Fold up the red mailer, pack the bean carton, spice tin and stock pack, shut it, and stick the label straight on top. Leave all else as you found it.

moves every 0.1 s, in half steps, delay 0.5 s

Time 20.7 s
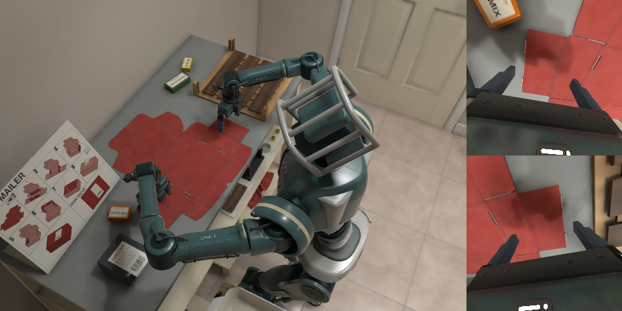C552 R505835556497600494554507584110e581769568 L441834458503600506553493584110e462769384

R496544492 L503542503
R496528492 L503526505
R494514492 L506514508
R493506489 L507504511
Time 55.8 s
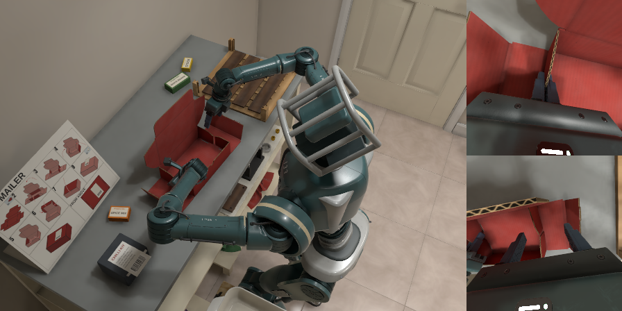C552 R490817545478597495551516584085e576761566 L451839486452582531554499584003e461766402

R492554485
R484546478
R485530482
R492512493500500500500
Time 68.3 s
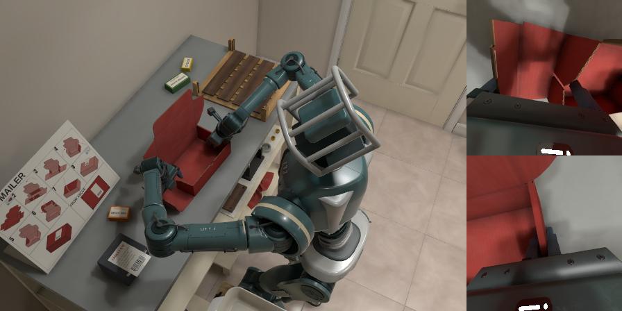C552 R485838536459585533554494584012e563763561 L451835477515595525551470581110e461767393

L514462522511502493500
L503484503508502494500
L487510481506500496500
L483532475506500496500
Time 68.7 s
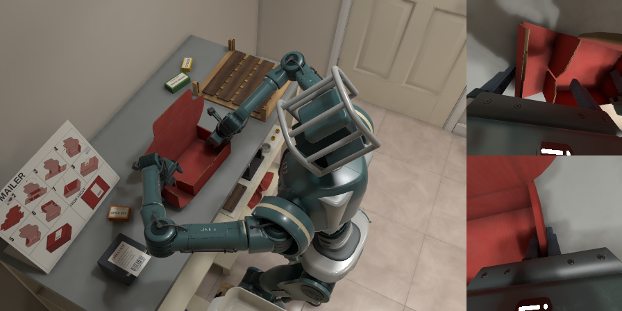C552 R485838536459585533554494584012e563763561 L452827479517594529550466580110e461765392

L487544481
L490550486503500497500
L492548491
L503530505
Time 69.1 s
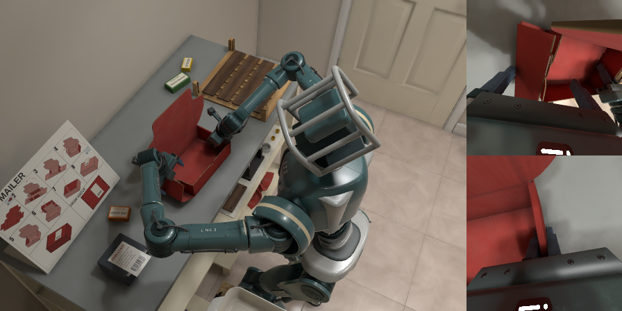C552 R485838536459585533554494584012e563763561 L453823480520592533550461578110e461765391

L511504518502500501500e498494512
L513480523505500497500
L509466518508500494500
L509460516511500493500
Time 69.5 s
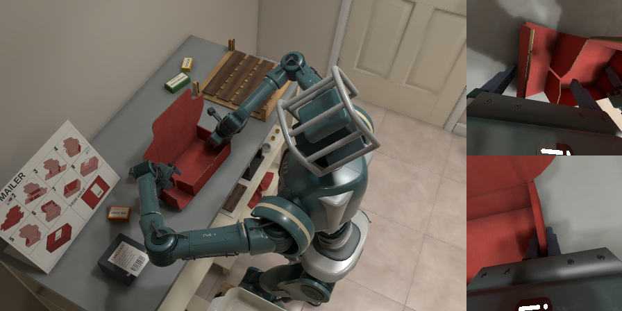C552 R485838536459585533554494584012e563763561 L450833475522591536549458577110e462770387

L513458519511500491500
L515458524514500490500
L516458528514500490500
L519462532516500489500
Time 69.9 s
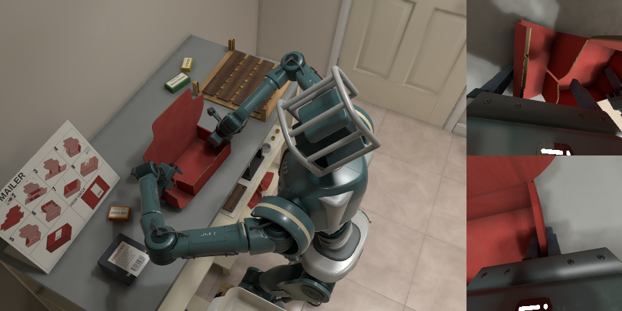C552 R485838536459585533554494584012e563763561 L452831479523589538548455575110e462769388

L521466537519500487500
L523474537518500489500
L521482537514502490500
L513492523508502494500
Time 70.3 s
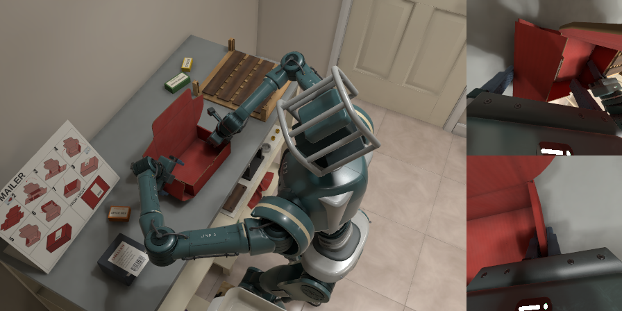C552 R485838536459585533554494584012e563763561 L455822483528584546545446571110e462769387

L505498510503500497500
hold
hold
L495506496500500500486
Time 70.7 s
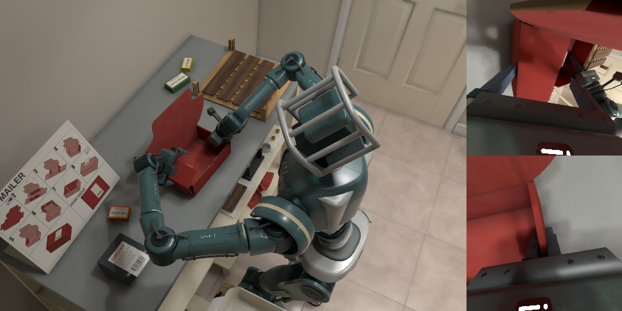C552 R485838536459585533554494584012e563763561 L459816489534576555541436565110e462770388

L492512493500500500471
L489516490
L489514490500500500468
L491514491494500504500
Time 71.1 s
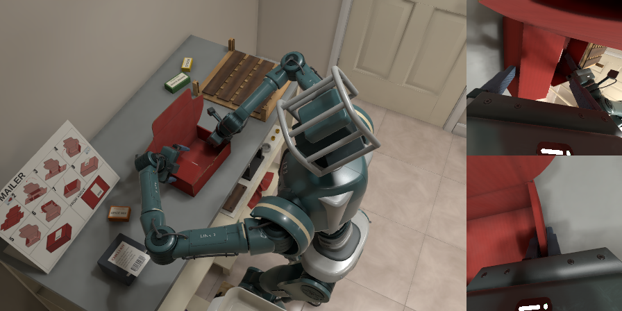C552 R485838536459585533554494584012e563763561 L460815491535575556540433563110e462771389

L494516494484500509479
L496518499470502520500e494462536
L497520501460502527493
L497520501453500533500
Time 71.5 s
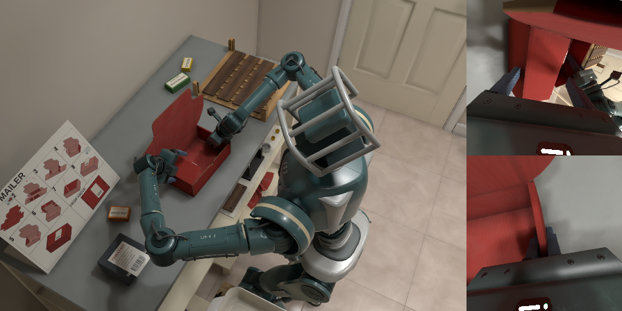C552 R485838536459585533554494584012e563763561 L458818489535575556540434563084e462772388

L496520499451500532500
L494520498451500534500
L494518500454500531500
L496510501470500520500
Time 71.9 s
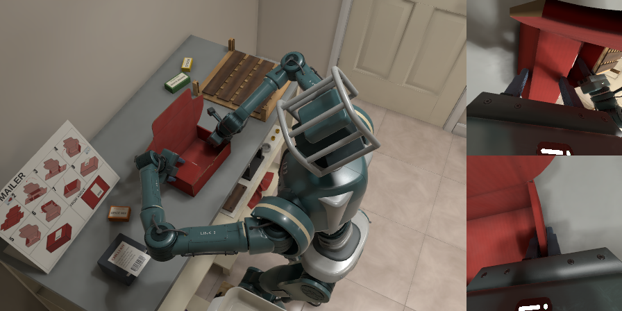C552 R485838536459585533554494584012e563763561 L457821488526587541547452573059e461766394

L498504499489498509497
hold
L500502500500500500500
L499502502
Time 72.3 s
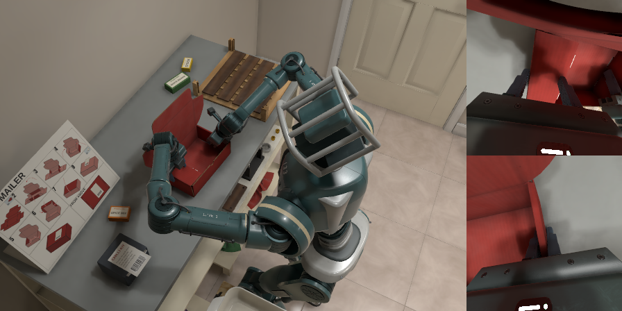C552 R486838536459585533554494584012e563763561 L457825488507599512554486583059e462759406

hold
hold
hold
L497514501500500506500
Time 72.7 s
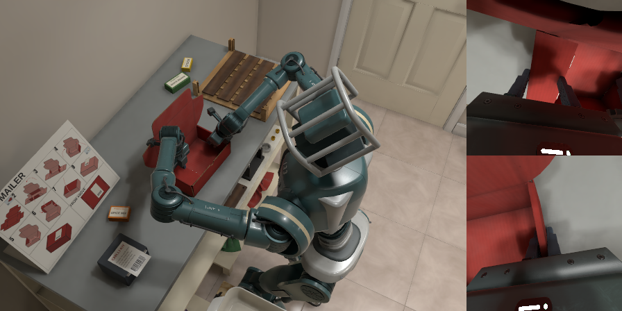C552 R485838536459585533554494584012e563763561 L457825488501600503554497584056e463757413

L494524500501500515495
L492530499503502522500
L488530498506502525489
L484528497509500528500e499492491
L483526494513500530489e498490487
L481520494515502532500
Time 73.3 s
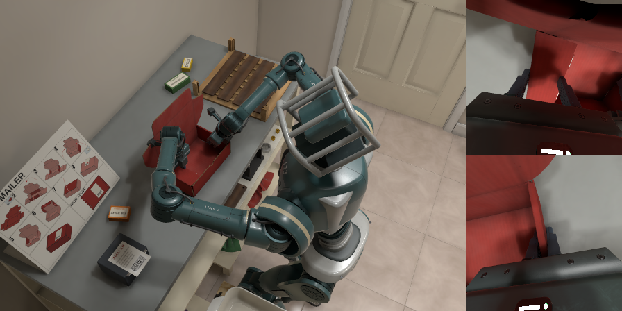C552 R485838536459585533554494584012e563763561 L457827488496600503554499584054e464757414

L478514491515504537487
L476508490515502537500
L478502491516502533490
L482502492512500521488
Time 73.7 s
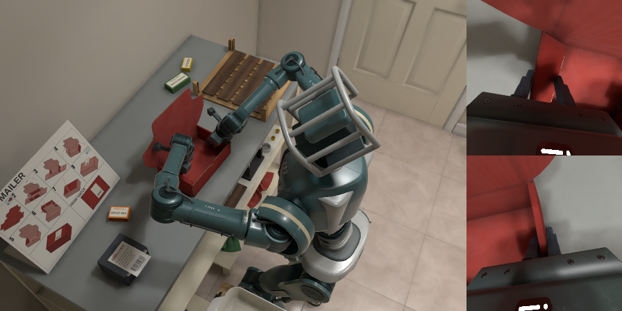C552 R485838536459585533554494584012e563763561 L455833487477597510554505584035e463756412

L486506491
L490512492501498504500
L490520492
L490528492495498503496
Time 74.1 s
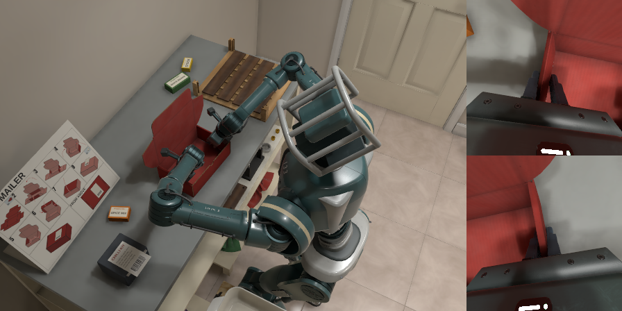C552 R485838536459585533554494584012e563763561 L452834486455587522554507584020e463755408

L492534493
L494530494494498500500
hold
L494520494
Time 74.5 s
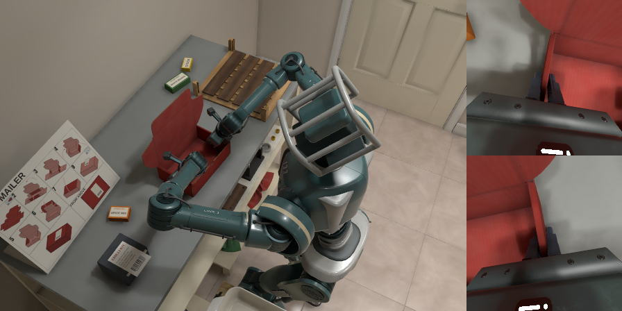C552 R485839536459585533554494584012e563763561 L451835486452584526555505584014e462756406

hold
hold
R501506503 L495508496
R503502503 L496502499
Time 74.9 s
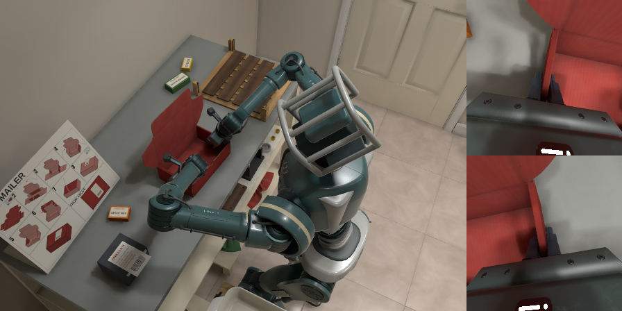C552 R485839536459585533554494584012e563763561 L451837486452584526554505584012e462757406

R503500505 L496500501
R503502505502500501503 L496500499497498503503
R503508505 L497506497
R503516505 L495516496
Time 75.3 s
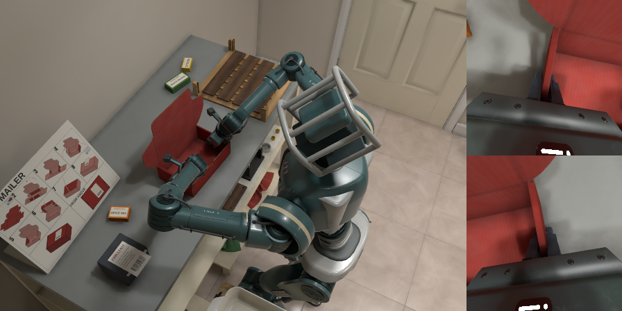C552 R485839536459585533554494584012e563763561 L451837486453584526554505584012e462757407

R503524505 L497524497
R503532505 L497532497
R503538505 L497538497
R503542505 L497540497
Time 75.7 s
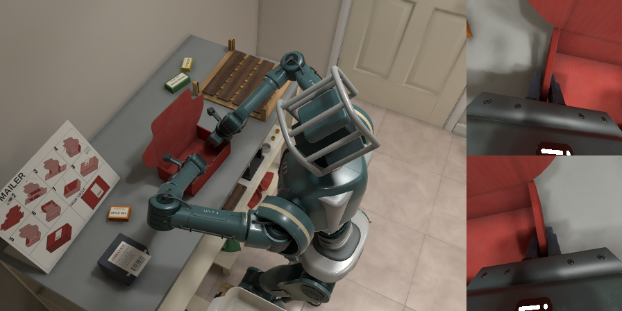C552 R485838536459585533554494584015e563762561 L451837486452584525554506584016e462757407

R503542505 L495540496
hold
hold
R502536507 L494534498
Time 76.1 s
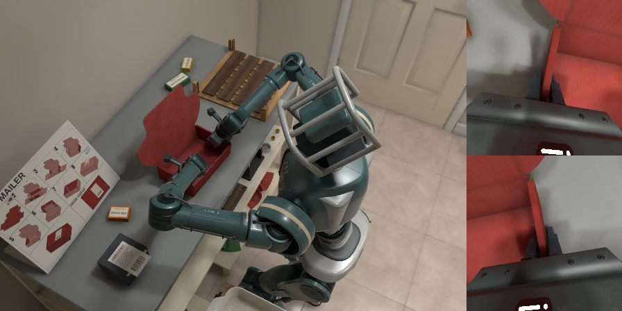C552 R485839536459585533554494584015e563763561 L451838486452584525554506584015e462758408

R502520507 L492518497
R501506509 L492504497
R501504509 L492502497
hold
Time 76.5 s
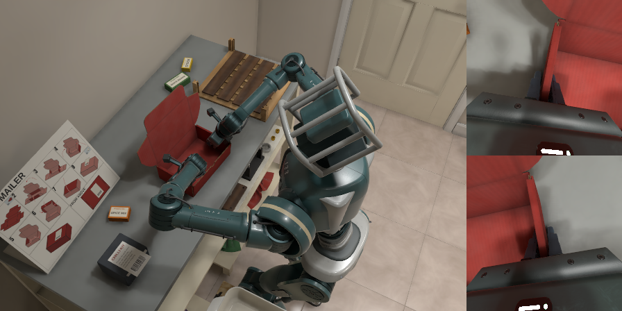C552 R486840536460586531554494584015e563763561 L451838486454585524554506584015e462758408

R500508506 L494506498
hold
R501508504503498503496 L494506498501500503495
R501506504 L496506499
